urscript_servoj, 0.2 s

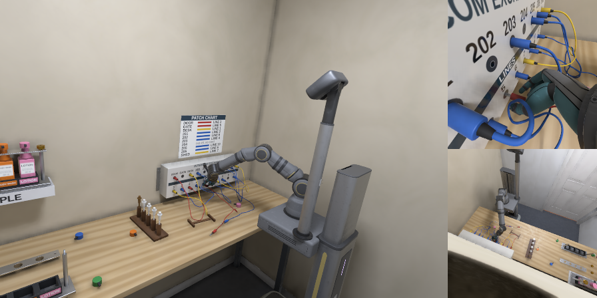R joints -24 54 2 73 124 -48 -8, 640 145 105, 64 19 -74, -1 -97 -26, 16, tips 12 20 104, 12 59 105, 5 36 62. Torso joints 579. Base. Camera -504 1164 777, 68 -68 -26, -68 -73 11
servoj([-0.4227, 0.9468, 0.0299, 1.2774, 2.1570, -0.8447, -0.1413])
rq_move(206)
set_thumb([0.012, 0.020, 0.104])
set_index([0.012, 0.059, 0.105])
set_middle([0.005, 0.036, 0.062])
set_torso([0.579])
set_base([0.000, 0.000, 0.0000])

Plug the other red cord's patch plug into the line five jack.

servoj([-0.4823, 0.9018, -0.0210, 1.3965, 2.0921, -0.8023, 0.0167])
set_thumb([0.013, 0.019, 0.104])
set_index([0.013, 0.059, 0.105])
set_middle([0.005, 0.036, 0.061])
set_base([0.000, 0.000, 0.0001])
